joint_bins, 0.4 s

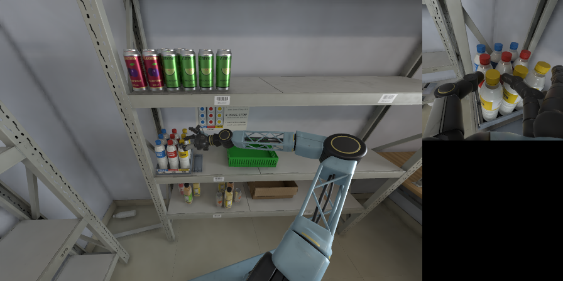R joints 64 68 88 117 -12 8 29, 762 153 1152, 51 81 -28, 85 -53 0, 37, tips 0 -31 176, 30 120 160, 0 29 178, -30 120 160. Torso joints 481. Base. Head -15 34. Camera 26 179 1651, 80 -22 -56, -27 -96 0

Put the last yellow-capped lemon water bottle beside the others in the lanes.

129 128 128 128 128 129 128 38 128 134 128 128 129 128 128 121 128 128 129 128 128 128 128 128 128 128
